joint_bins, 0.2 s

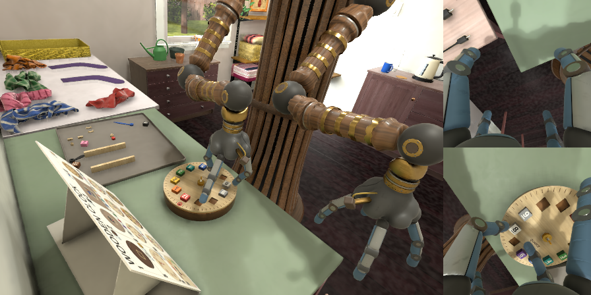R joints 21 36 -70 96 35 -107 144, 598 23 77, 0 0 -100, 5 -100 0, 53, tips 0 -37 179, 145 0 158, 0 35 179, -145 0 158. L joints -30 45 78 98 -45 -104 33, 629 440 106, 0 0 -100, 0 -100 0, 195, tips 0 110 179, 110 0 179, 0 -110 179, -110 0 179. Torso joints 431. Base. Camera 1187 285 603, -76 -37 -54, -50 86 10

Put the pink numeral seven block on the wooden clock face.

147 130 121 137 132 124 103 85 128 128 128 128 128 128 128 128 128 128 128 128 128 128 128 128 128 128 128 255 128 128 128 128 128 128 128 128 128 128 128 128 128 128 128 128
